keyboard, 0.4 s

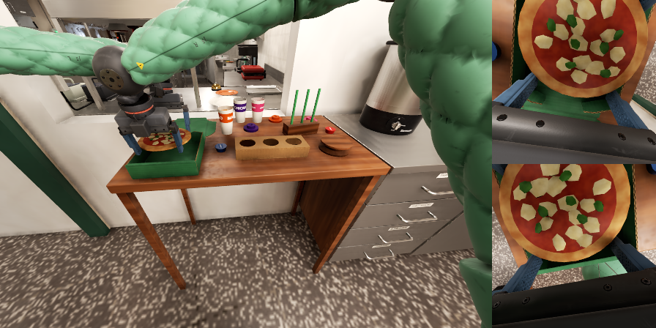R -255 253 415, -2 98 18, 99 0 10, 110. L -268 253 545, 2 98 -19, -100 0 -10, 110. Base. Head 2 36. Camera 334, 0 59 80, 100 0 0

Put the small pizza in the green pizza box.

R> d3 f45 k5 l1 L> d2 f45 s2 i5 j1
